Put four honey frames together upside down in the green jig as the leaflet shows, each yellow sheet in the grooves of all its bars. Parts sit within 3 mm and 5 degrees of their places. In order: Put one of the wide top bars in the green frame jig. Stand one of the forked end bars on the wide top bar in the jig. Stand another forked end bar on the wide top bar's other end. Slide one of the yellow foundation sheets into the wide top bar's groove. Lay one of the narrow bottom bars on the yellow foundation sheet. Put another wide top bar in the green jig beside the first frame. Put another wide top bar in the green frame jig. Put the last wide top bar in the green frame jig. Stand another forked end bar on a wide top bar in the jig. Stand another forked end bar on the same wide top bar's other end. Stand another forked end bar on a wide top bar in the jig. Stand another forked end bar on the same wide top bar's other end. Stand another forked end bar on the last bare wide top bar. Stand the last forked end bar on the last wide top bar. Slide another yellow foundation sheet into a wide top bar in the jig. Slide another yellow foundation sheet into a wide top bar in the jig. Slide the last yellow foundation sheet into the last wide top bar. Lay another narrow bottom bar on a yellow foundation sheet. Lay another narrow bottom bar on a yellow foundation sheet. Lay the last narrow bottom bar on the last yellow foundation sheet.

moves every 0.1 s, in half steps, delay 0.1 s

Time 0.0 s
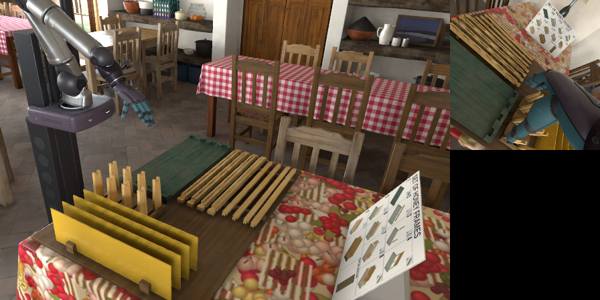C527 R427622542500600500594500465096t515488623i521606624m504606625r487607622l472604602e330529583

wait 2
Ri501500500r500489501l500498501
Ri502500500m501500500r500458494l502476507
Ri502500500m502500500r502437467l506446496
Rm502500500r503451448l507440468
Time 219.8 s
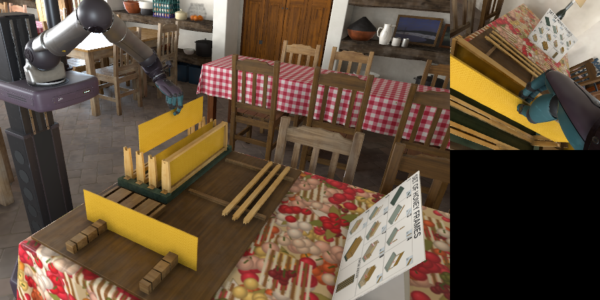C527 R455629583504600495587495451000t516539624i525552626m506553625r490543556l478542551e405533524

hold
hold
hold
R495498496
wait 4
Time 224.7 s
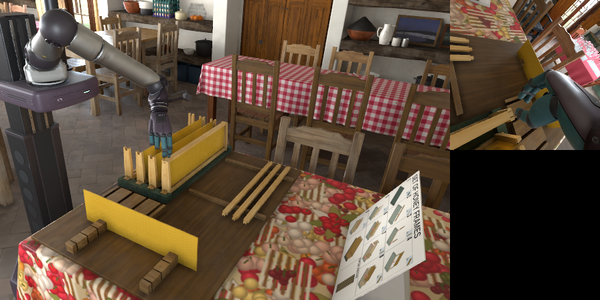C527 R456641513500600498522498402017t516531624i523562626m507562625r490540566l479539560e387541501

R501500360501544498500
R501500361501544498500
R499498361501544498500
R494500362500544500500
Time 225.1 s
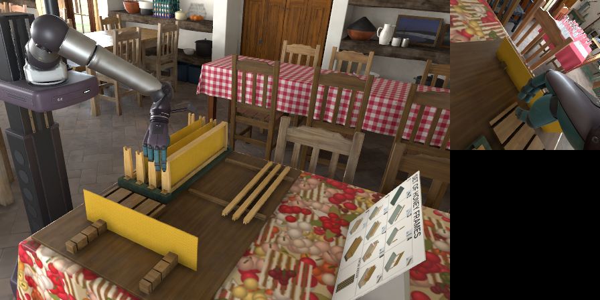C527 R457642488500600498494498400017t516531624i523562626m507562625r490540566l479539560e382545496

R486506363502544501500e494540481
R470516371501546498500e490542480
R455528385501546498500e486544479
R435542409501544498500e480542477
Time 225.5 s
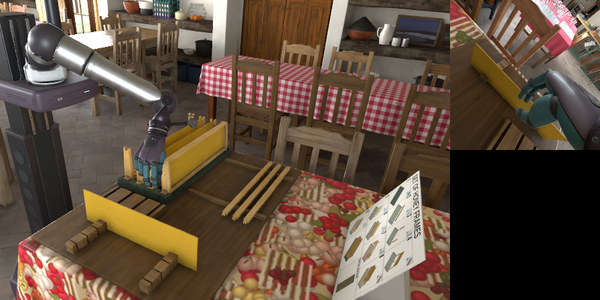C527 R454643469499600500473500404017t516531624i523562626m507562625r490540566l479539560e381549494

R423554433500538500500
R435558460500526500500
R459556478500516500500
R483538494
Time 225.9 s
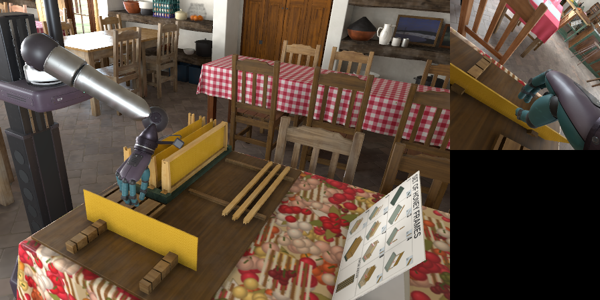C527 R444652458500600500454500411017t516531624i523562626m507562625r490540566l479539560e378555490

hold
hold
R497500501
hold
hold
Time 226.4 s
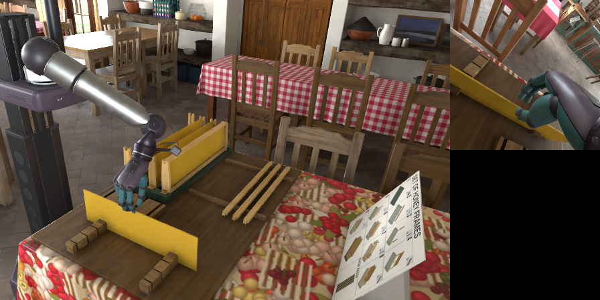C527 R442655457500600500452500412017t516531624i523562626m507562625r490540566l479539560e378558490

hold
hold
R499498504
hold
hold
R499498502
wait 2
R497510501t499501500
R497520501498500499500i500499500m500499500
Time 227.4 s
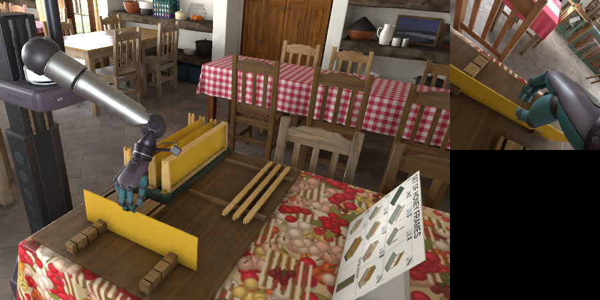C527 R443655457500600500452500412016t516531624i523562626m507562625r490540566l479539560e378558490

R497530501t500505499i500497499m500497499r500500499l500500499
R497534501t500502500i500498500m500498500r499500500l501500500
R499532502t500503499i500498499m500498499
R497530501t500502500i500497500m500496500r500500501
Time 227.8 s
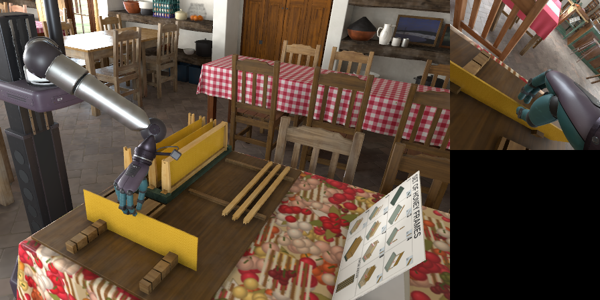C527 R442659457500600500452500412011t515534624i523560625m507560625r490540565l479539559e379561490

R497522501t500503500i500496500m500495500
R498514499t500502501
Rt500502500i500496500m500495500
R499504502t500503500i500496500m500495500
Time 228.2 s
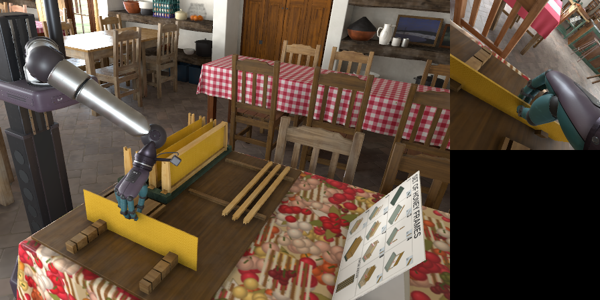C527 R442664457500600500452500412004t515537624i523556625m507555625r490540566l479539560e380563490

R499500502t500504500i500496500
R499496502t500501500i500500499m499499500
R497480501t500506498i500499499m499498498r500500498l500500499
R497462501t501511496i499497498m499495497r500500497l500500497
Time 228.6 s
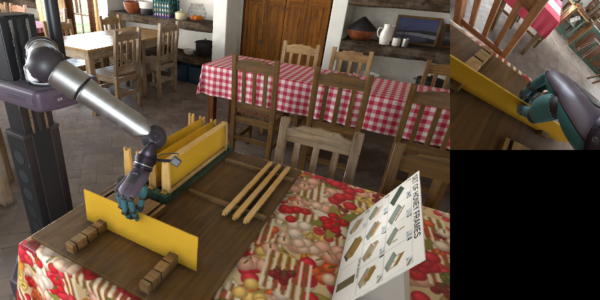C527 R442664457500600500452500412001t515537625i524553625m507553626r490540566l479539560e380564490

R497438501t501512495i499495498m500494496r500500497
R497420501m500493497r500500497l501500497
R499404502t501511496r500500497
R499392502r500500497l501501498e476442503
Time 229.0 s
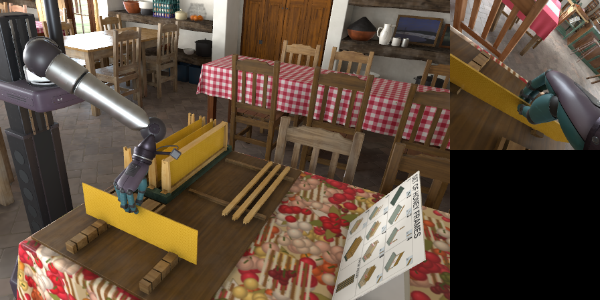C527 R442657457500600499452499412000t515539624i524553624m507553625r490540563l479539557e378558490

R500384500r500500497l500500498
R497384501
R497384501r500501497l500500498
R497388501
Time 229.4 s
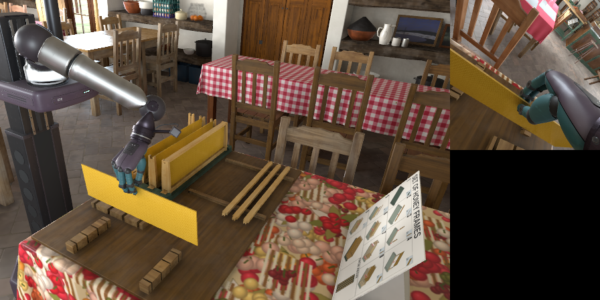C527 R442637457500600499452499412000t515539624i524553624m507552625r490540559l479539554e373546491

R497402501
R499422502r499501499l500501499
R499452502
hold
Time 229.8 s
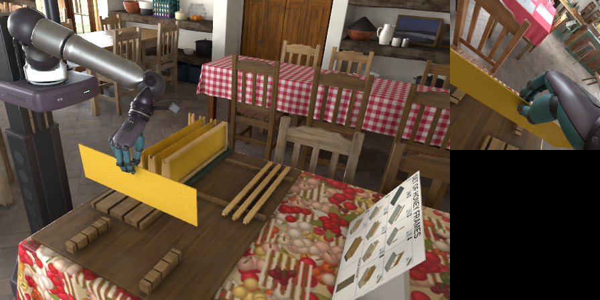C527 R442623457500600499452500412000t515539624i524553624m507552625r490541557l479540552e371539493

Rr500501499l500501499
hold
hold
R499488523500492500500
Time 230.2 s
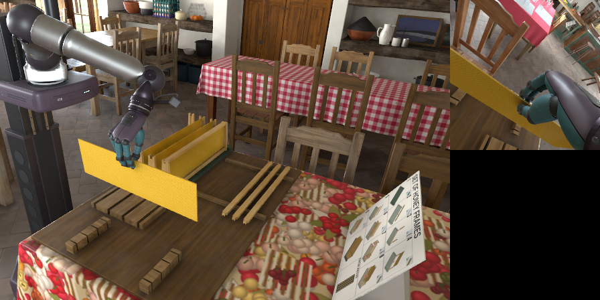C527 R442620457500600500452500412000t515539624i524553624m507552625r490542556l478541551e371538493

R500478546500482500500
R499472580500470500500
R499472607500462500500e474456515
R499480628499454502500e478456516
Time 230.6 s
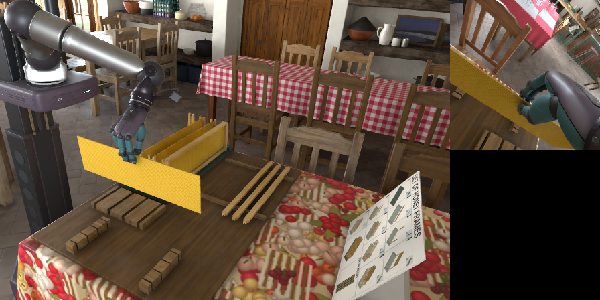C527 R443618463500600499459499409000t515539624i524553624m507552625r490542556l478541551e369534494

R499486639497452501500e484460518
R497492644497450501500
R497498646497450501500
R498500649499450502500
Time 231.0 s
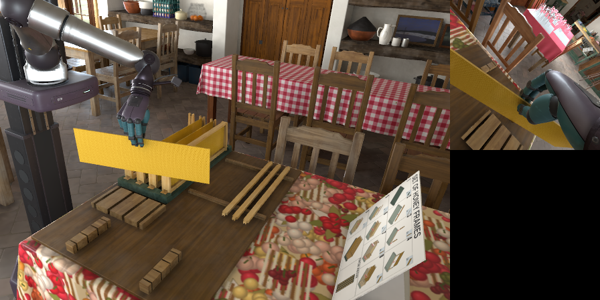C527 R443615484500600498484498401000t515539624i524553624m507552625r490542556l478541551e366527497

R498500649500450500500e514478521
R499500647500450500500e519484521
R497500646500450500500e525488521
R497500646498450499500e534490526
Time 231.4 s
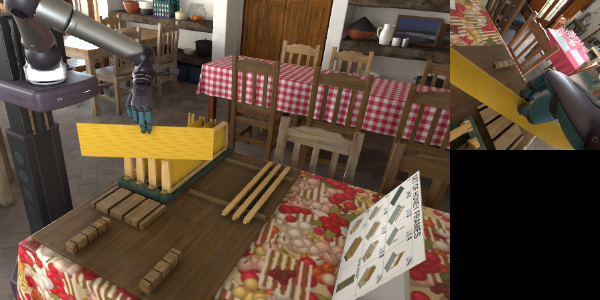C527 R443615511500600497516497401000t515539624i524553624m507552625r490542556l478541551e369522502

R497500646498450499500
R497500646498450499500
R497500646498450499500
R497502646500450500500e558502536
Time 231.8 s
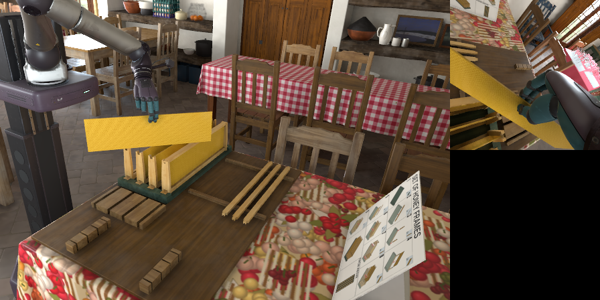C527 R443616531501600496539495408000t515539624i524553624m507552625r490542556l478541551e373521506

R497502646500450500500e562506537
R497502646500450500500e565510540
R495500646498450499500i499496499m499493496r500501500l500501500e568510549
R497500646498448499500e569510554
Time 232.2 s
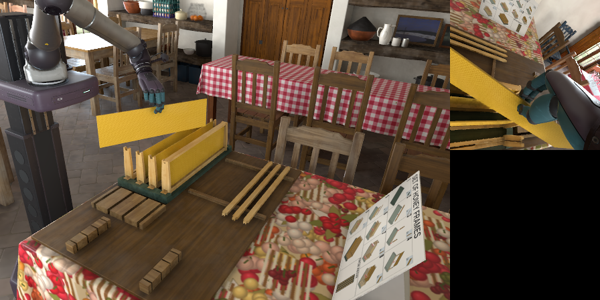C527 R443616558502600495566495425000t515539624i524553624m507552625r490542556l478541551e386521514

R495502644498450499500e568512558
R494508635499452497500e567516560
R492516621501456498500e562522556
R491528587501468498500
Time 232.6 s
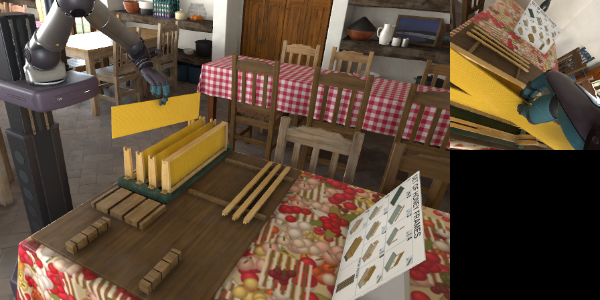C527 R443617581505600495584493446000t515539624i524553625m507552625r490543556l478542551e397524524

R492536552500480500500
R493528521
hold
hold
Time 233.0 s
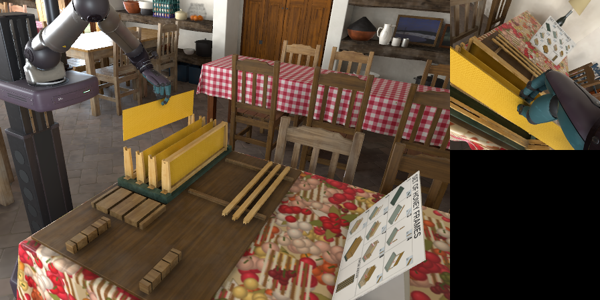C527 R442622590505600495590493456000t515539624i524553625m507552625r490543556l478542551e402527527

hold
hold
hold
hold
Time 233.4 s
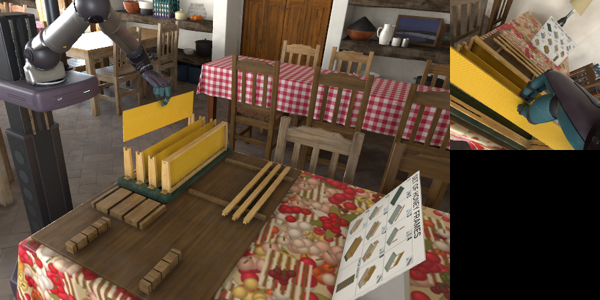C527 R442623590505600495590493456000t515539624i524553625m507552625r490543556l478542551e403527528

R497498497
hold
hold
hold
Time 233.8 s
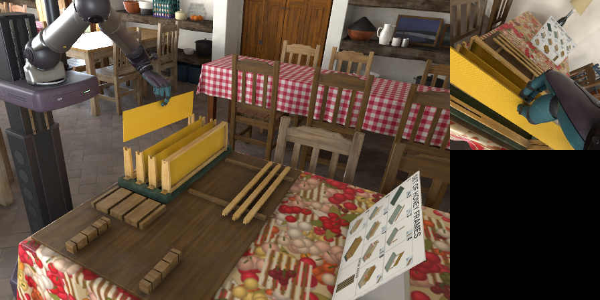C527 R442623590505600495590493456000t515539624i524553625m507552625r490543556l478542551e403527527

hold
R498488499
R496478499
R496478499
R496484499
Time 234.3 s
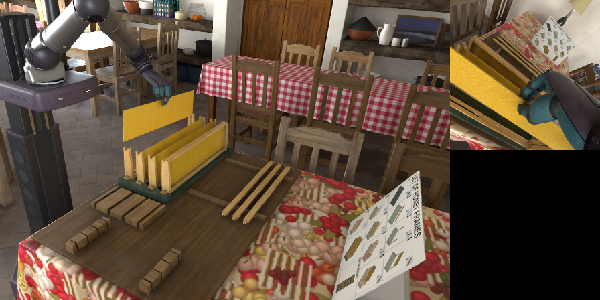C527 R442622590505600495590493456000t515539624i524553625m507552625r490543556l478542551e402526527

hold
hold
hold
hold
R498504499503498499500
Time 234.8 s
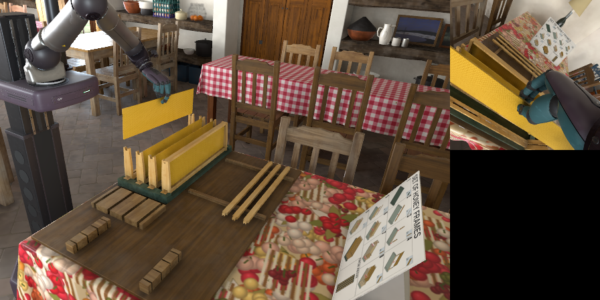C527 R442620590505600495590493456000t515539624i524553625m507552625r490543556l478542551e401525527

R496508499503496497500
R496512499506494496500
R496512499506494494500
R496510499504494495500
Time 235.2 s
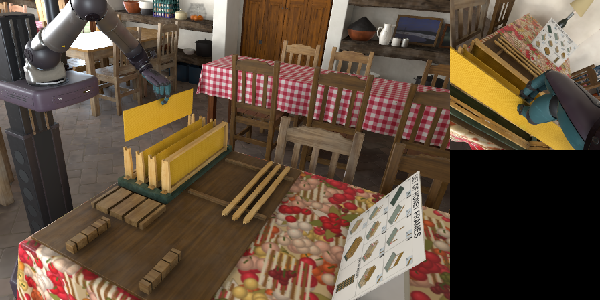C527 R442621590507600497591493458000t515539624i524553625m507552625r490543556l478542551e401526526

hold
R496504499501498498500
R496504501
R496508499
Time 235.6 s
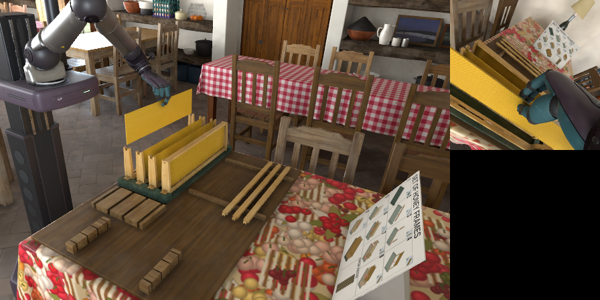C527 R442623590509600499591492460000t515539624i524553625m507552625r490543556l478542551e401527525

R498510499
R498510499
R497510501
R496510501
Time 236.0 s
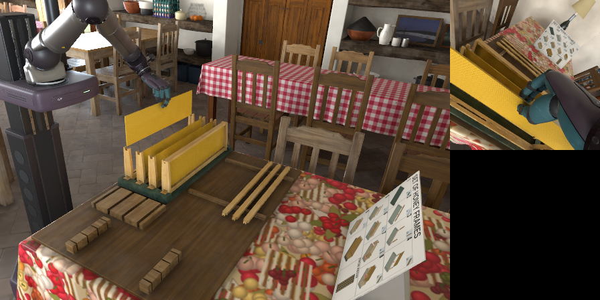C527 R442625590509600499591491460000t515539624i524553625m507552625r490543556l478542551e402528526

R496512499
R498510499
R499508502
R499504504e508512501
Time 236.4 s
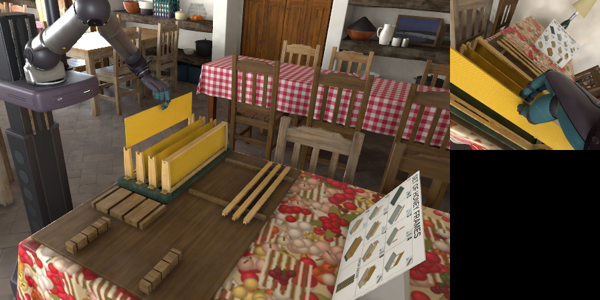C527 R442627590509600499591492460000t515539624i524553625m507552625r490543556l478542551e403529526

R497506501
R496506499
R495508496503500499500
R495506496
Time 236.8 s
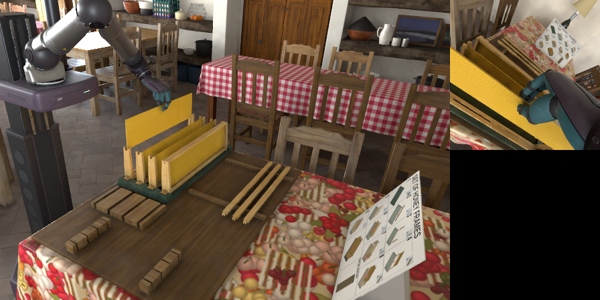C527 R442628590509600499591492460000t515539624i524553625m507552625r490543556l478542551e404531526

hold
hold
hold
R496502499t500511496m499494497
R496516499
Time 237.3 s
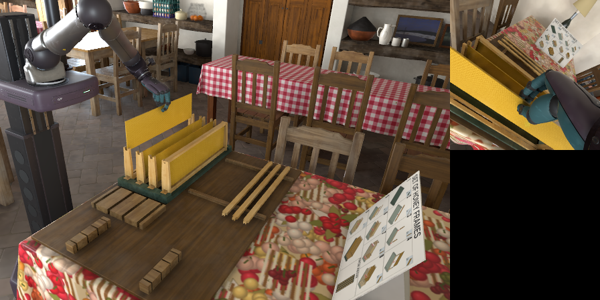C527 R442629590509600500591491460000t515539624i524553625m507552625r490543556l478542551e404531525

R496534499
R498552499
R498564499
R498570499e535558509
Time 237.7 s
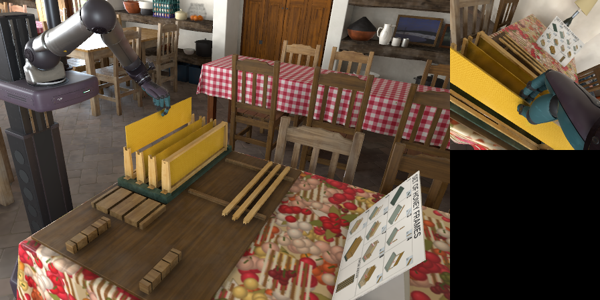C527 R442635590509600500591492460000t515539624i524553625m506552625r490543556l478542551e407534526

R496570499e533562509
R496572499
R496570499
R496562499
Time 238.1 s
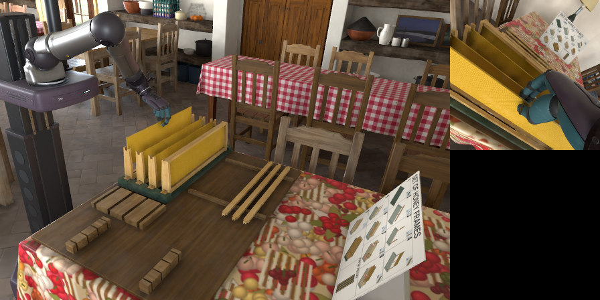C527 R442648590509600500591492460000t515539624i524553625m506552625r490543556l478542551e413546528

R498552499
R496538499
R498526499
R497516497
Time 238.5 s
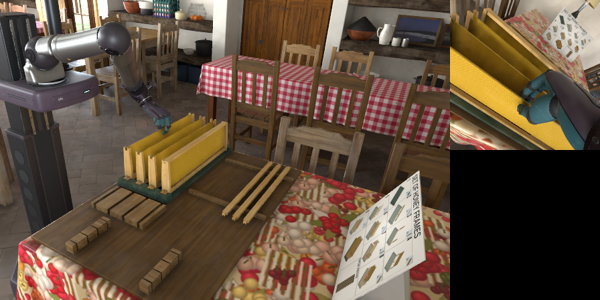C527 R442655590509600500591492460000t515539624i524553625m506552625r490543556l478542551e416551530

R498506499
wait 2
Rt500506498i499498499m500497498
R498498499t500499500i500499500m500499500
R498496499t500498500i500502500m500502500
R498492499t500496500i500504500m500504500
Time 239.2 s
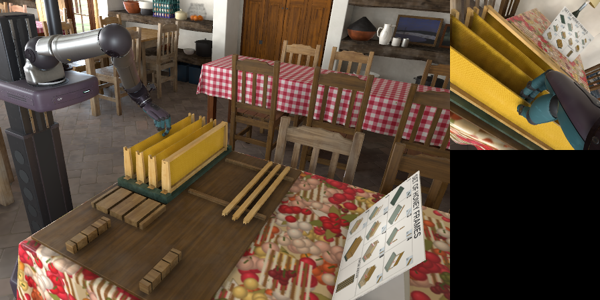C527 R442656590509600500591492460001t515537624i524554625m507552625r490543556l478542551e416552530

R496476499t500494500i500508500m500510500r500499502l500499501e492486491
R499456497t500496500i500504500m500506500r500500503l500500503e485470489
R504430493t500494500i500507500m500508500r500499504l500499504e471446478
R516418484i500506500m500506500l501498506e461432472
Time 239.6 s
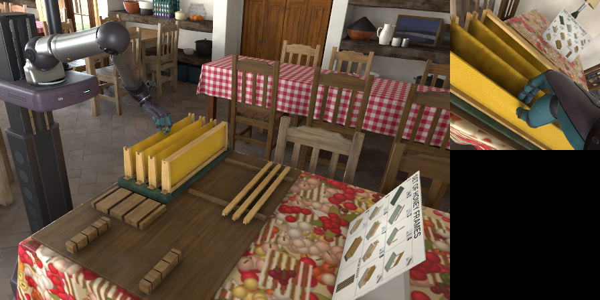C527 R442652590509600500591491460013t515532624i523560625m507560625r490543559l478542553e415550530

R548428469499502502500r500499502l501498504e457440465
R582450455t500498501r500498504l500500502
R610472445501504504500l500500502
R622484441r500499503e478492472
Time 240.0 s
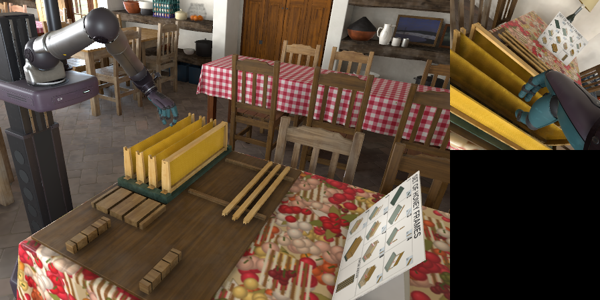C527 R453642584508600499591493459023t515528625i523566625m507566625r490540564l478540558e408540524

R625490440501504503500r500500502e488504477
R623494439l501499501e497514484
R623498439501504503500e503520490
R623502439r500500501e511530497
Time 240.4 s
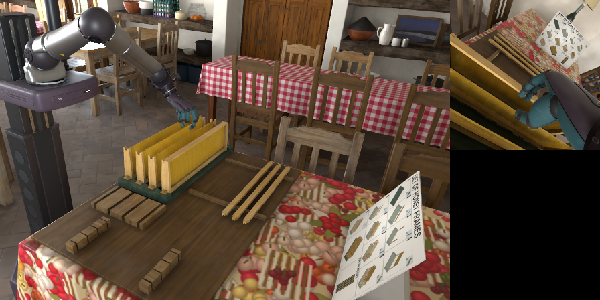C527 R473641574506600500590495457023t515527625i523566625m507566625r490540566l479539560e407541521

R622510441501502503500e518536504
R620522440499502502500e525548508
R613540442499504502500e532564512
R607558442499504502500
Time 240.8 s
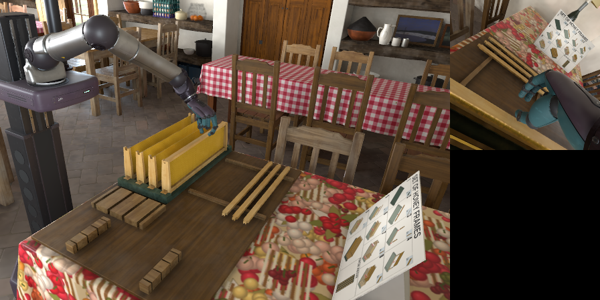C527 R491643566504600500590497456023t515528625i523566625m507566625r490540566l479539560e409545521

R598574445
R589588447499504502500
R581598451
R576604453501504503500
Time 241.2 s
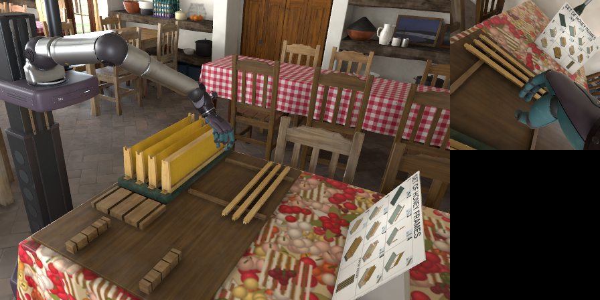C527 R507655557501600500589499454023t515528625i523566625m507566625r490540566l479539560e415558524

R571604456
R564600460
R551584466500502500500
R538564474
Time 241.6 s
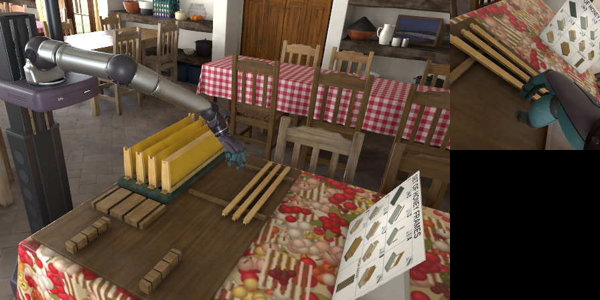C527 R519672549500600500588500453023t515528625i523566625m507566625r490540566l479539560e420575531

R522538484
hold
hold
hold
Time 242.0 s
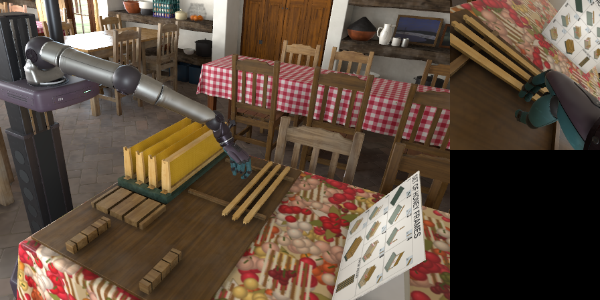C527 R524678547500600500588500452023t515528625i523566625m507566625r490540566l479539560e421585537

hold
hold
hold
R496498501
hold
R496496501
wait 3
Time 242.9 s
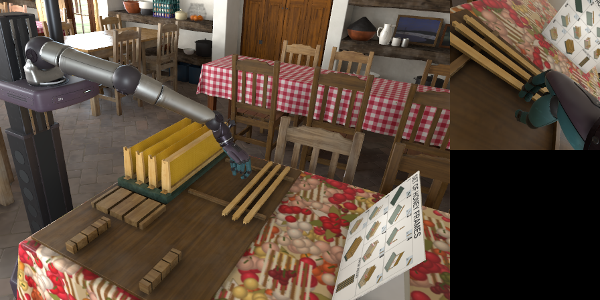C527 R523678547500600500588500452023t515528625i523566625m507566625r490540566l479539560e421585537

B501500500
B508500500
B520500500
B535500500
B546500500
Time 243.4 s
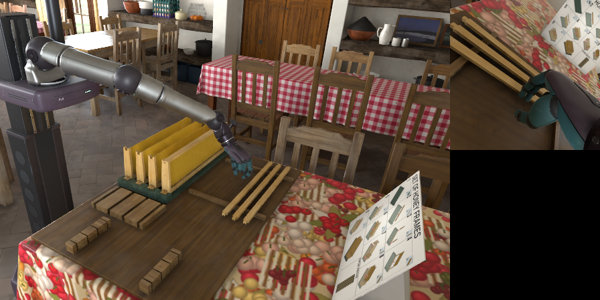C527 R526678546500600500588500452023t515528625i523566625m507566625r490540566l479539560e424585536

B552500500
B552500500
B547500500
B536500500
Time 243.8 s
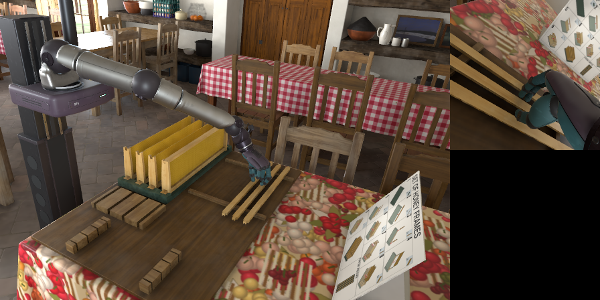C527 R546679535500600500588500452023t515528625i523566625m507566625r490540566l479539560e446585524

B522500500
hold
hold
R496496501
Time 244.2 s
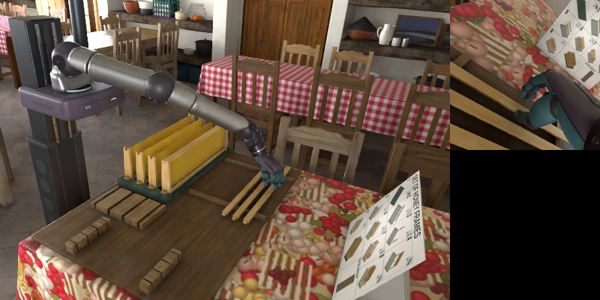C527 R553678531500600500588500452023t515528625i523566625m507566625r490540566l479539560e451585521

hold
hold
hold
hold
